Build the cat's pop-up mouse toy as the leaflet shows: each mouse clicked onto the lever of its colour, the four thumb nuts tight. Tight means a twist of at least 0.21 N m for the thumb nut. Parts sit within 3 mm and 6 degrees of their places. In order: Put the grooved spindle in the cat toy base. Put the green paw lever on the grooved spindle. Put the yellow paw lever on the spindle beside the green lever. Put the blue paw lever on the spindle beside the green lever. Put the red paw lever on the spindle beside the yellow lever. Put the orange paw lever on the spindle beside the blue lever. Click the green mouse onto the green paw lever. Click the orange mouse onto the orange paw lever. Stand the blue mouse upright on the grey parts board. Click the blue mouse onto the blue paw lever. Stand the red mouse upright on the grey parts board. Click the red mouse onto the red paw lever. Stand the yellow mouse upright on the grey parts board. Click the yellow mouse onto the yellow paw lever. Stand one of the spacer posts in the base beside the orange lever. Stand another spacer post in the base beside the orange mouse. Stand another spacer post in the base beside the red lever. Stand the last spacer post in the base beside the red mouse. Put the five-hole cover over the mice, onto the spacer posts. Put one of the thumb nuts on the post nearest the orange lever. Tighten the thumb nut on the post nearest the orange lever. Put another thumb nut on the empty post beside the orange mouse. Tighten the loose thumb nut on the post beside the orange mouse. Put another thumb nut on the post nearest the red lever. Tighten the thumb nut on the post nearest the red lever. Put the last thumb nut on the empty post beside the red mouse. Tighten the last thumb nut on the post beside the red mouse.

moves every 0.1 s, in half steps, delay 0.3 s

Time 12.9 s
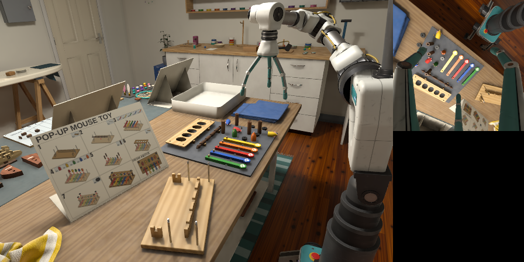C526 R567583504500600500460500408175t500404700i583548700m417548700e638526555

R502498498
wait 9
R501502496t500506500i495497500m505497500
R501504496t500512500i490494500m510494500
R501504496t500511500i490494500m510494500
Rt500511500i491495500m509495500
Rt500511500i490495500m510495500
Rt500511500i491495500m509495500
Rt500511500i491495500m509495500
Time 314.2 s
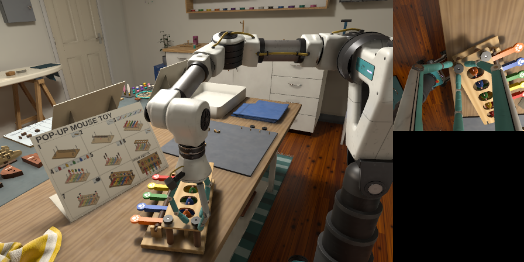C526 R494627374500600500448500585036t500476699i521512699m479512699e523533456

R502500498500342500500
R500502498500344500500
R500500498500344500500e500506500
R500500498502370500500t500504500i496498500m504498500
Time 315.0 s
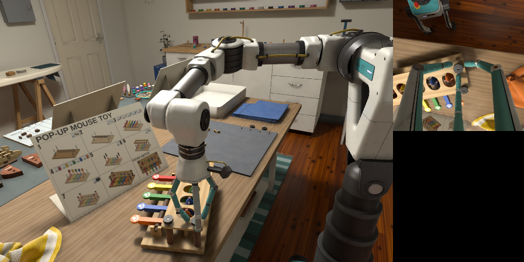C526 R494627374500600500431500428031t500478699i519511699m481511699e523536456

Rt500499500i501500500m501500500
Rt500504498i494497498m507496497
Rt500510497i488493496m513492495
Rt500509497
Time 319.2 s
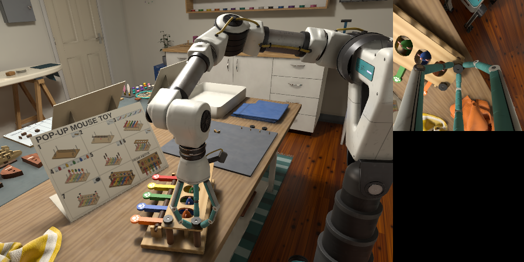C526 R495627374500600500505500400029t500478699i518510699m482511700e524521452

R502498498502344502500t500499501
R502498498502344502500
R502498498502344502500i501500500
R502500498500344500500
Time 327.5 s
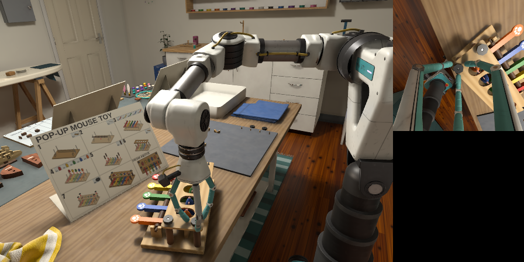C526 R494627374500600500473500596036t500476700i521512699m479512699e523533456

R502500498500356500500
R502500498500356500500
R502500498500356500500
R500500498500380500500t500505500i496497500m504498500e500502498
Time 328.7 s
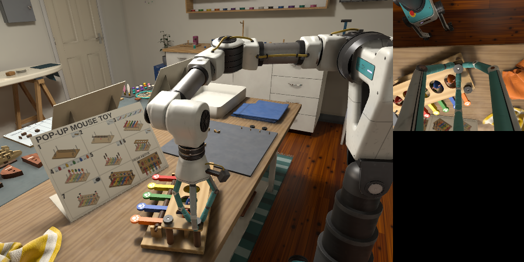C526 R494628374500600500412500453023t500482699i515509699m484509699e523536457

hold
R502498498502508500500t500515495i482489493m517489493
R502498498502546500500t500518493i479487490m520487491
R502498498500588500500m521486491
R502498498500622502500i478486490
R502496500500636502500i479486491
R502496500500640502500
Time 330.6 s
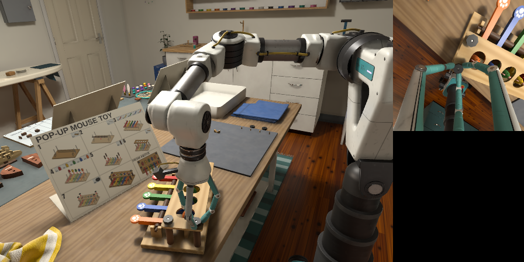C526 R494628375499600501535499594020t500483698i514508699m486509699e523532455

R502498498500576502500
R502498498500574502500m519483491
R502496498500574500500
R500496498500574500500e500492494
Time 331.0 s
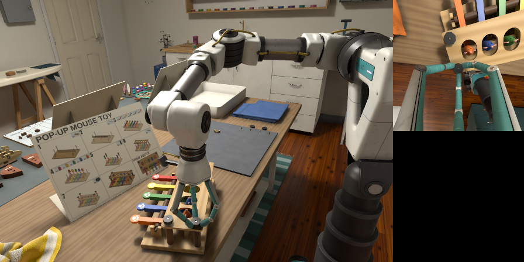C526 R495628375500600501586500551020t500483698i514508699m486509698e523531455

R500498498500574500500
R500496498500574500500
R502496500500574502500t500518494i477488490m517481491
R502496500500574502500
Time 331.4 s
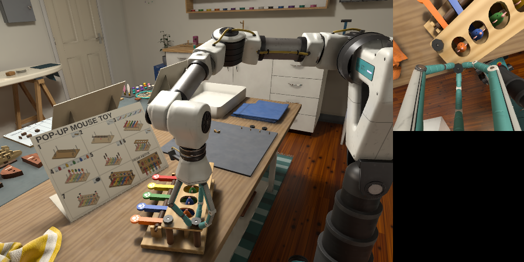C526 R495628374500600501599500511021t500483698i515507699m486509698e523529454

R502498500500574500500
R502498500500574500500i475490490m516479491
R502498500500570500500
R502496500500558500500t500517494i473493490m516485492
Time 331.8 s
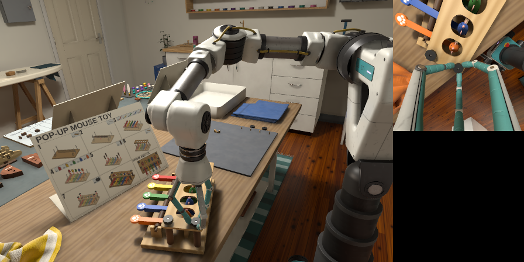C526 R494628374500600501597501475021t500483699i516506699m487510698e524528454

R504498500500544500500
R504498500500532500500
R504498500500528500500i471494490m516486492
R506496500500526500500
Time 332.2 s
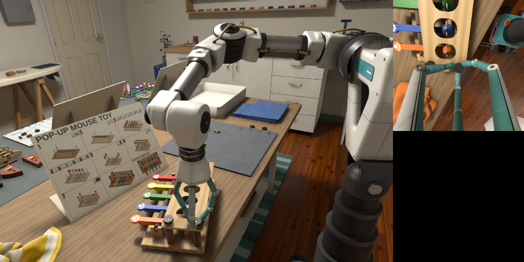C526 R494628374500600501580501440020t500483698i518505699m486505698e524527453

R506496500500524500500i470495490
R506498500500518500500
Rt501517495i470497489m517483492
Rt501516495m518481491
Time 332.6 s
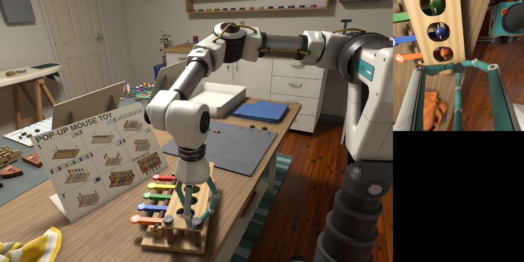C526 R494628374500600501568501427021t500484698i518505699m487507698e524527453

Rt501516495i471499490
hold
hold
R502498496502524500500t501516495i471500490
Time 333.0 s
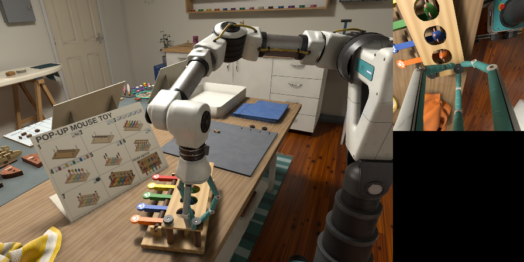C526 R494628375500600501563501422020t500484698i516504699m485509699e524526453

R502498496502546500500
R502498494500564500500t501515495i470502489m518480490e502486492
R502498494500570500500
R504498494500574500500t501515495m516476490
R502498494500572500500
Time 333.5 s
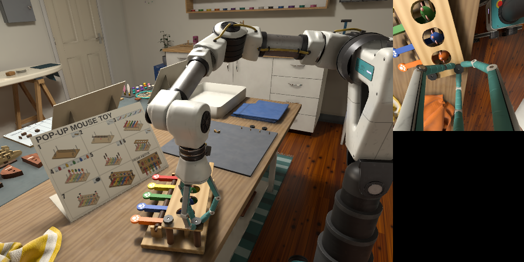C526 R494628375500600501554501416020t500485698i516504699m485510699e524526453

R502496494500560500500t501515495i470505490m515473490
R502498494500544500500
R502498498500498500500
hold
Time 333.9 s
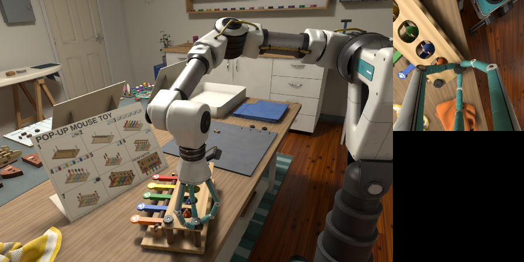C526 R495628375500600501518501402020t500484698i516502698m486512699e524523452

hold
Rt501515495i471506491m515472489
hold
Rt501513496i476499492m518479491
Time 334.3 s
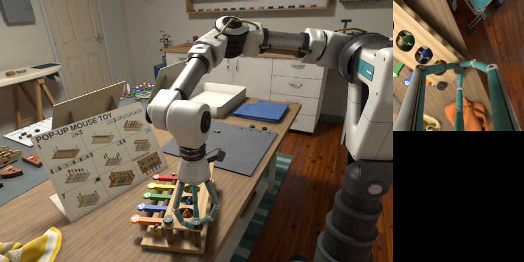C526 R495628375500600501508501400020t500484698i515502698m486512699e524523452

Rt500506498i490500497m507490497
Rt500499500i500501500m500500501
Ri501501500m499500500
Rt500499500i501502500m498500500
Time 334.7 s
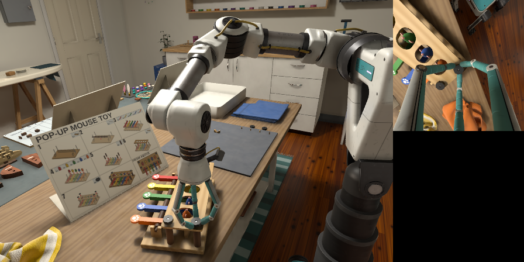C526 R495628375500600501511501401020t500484698i515502698m486512699e524523452

R502480498t500498500i501502500m497500500
R504456500t500499500i499502500m499499500
R514432524500486500500t500495500i504505500m495502500
R531422556500468500500t500494501i505507501m495501500
R547440591500448500500t500494501i504507501m496500500
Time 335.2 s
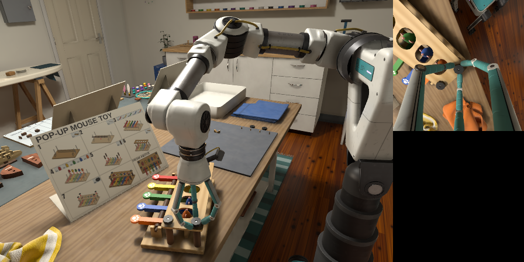C526 R495627375500600501510501401026t500482698i518503698m483513699e524523452

R560470617500436500500m498499500
R568496631502428498500i501502500
R570510637502424498500i501501500
R570516637502424498500i501501500
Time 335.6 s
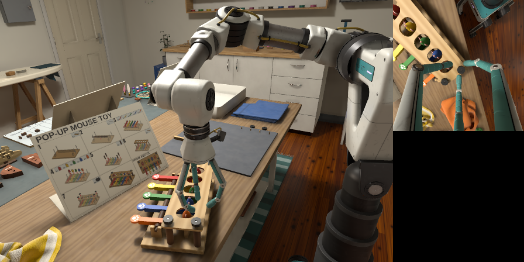C526 R498617382500600501525501403037t500475699i522510699m478514699e527515462

R572518637502424498500
R572518635502424498500e566508629
R572516635502424498500e578510631
R570516635502422498500e588510627
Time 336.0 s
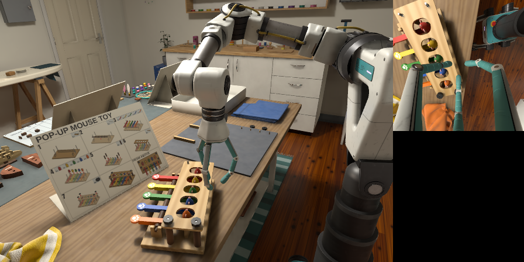C526 R509617405499600501562501422039t500474699i523512699m478513699e533514485

R572518635502422498500e600516627
R572518635502422498500e612518622
R572518635502424498500e626522620
R570516635502424498500e638524612
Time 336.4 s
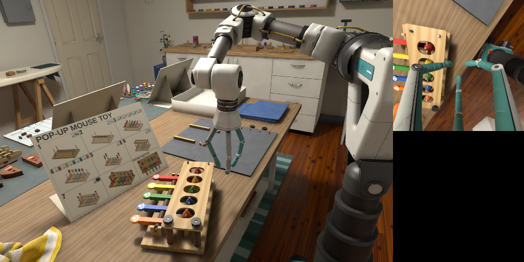C526 R521620428499600500590501456039t500474699i523513699m478513699e545515506

R570516635502424498500e651530606
R572516635502422498500e665536596
R572518635502422498500e683558590
R572518635502422498500e693566573
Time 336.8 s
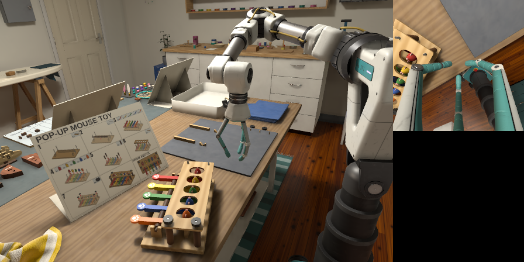C526 R532624451499600500600501498039t500474699i523513699m478513699e565518526

R570518633500422498500e703572553
R572516635502422500500e706572531
R572518635502422500500
R572518637502422500500
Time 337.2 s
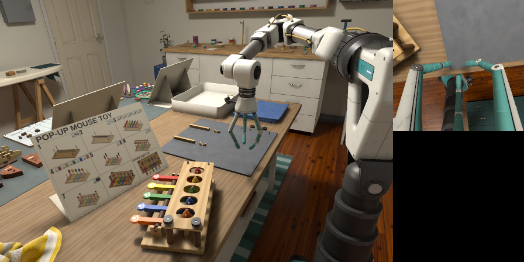C526 R545627477500600500589500546039t500474699i523513699m478513699e602529544

R570518637502422498500
R572516635502422498500
R572516637502422498500e645550460
R572516637502422500500
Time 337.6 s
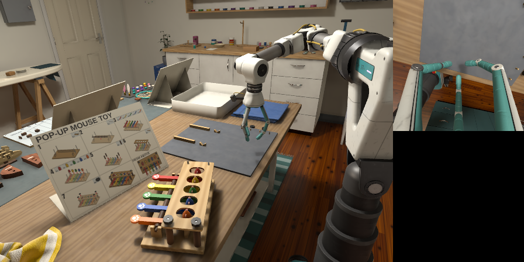C526 R555630497499600500565501576039t500474699i523513699m478513699e627538545

R572518635502422500500
R570518635502422500500e593528457
R570516637502422500500e572516463
R570518635502422500500e560514467
